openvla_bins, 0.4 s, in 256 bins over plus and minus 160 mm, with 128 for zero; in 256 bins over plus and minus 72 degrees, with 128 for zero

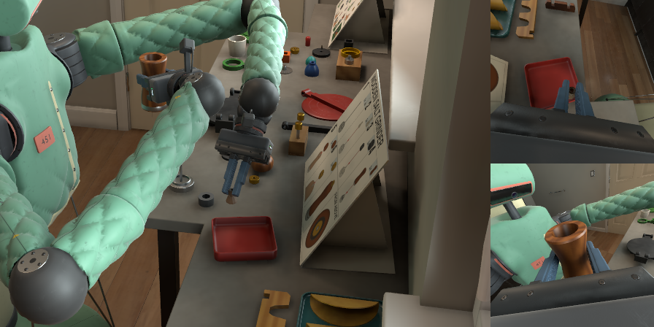R -194 -184 1734, -54 -26 80, 84 -26 48, 48. L -29 54 1717, -28 94 -21, -93 -21 31, 12. Camera 1020, 2 -86 -50

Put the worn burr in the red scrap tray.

128 128 128 128 128 128 87 146 162 115 129 118 123 20
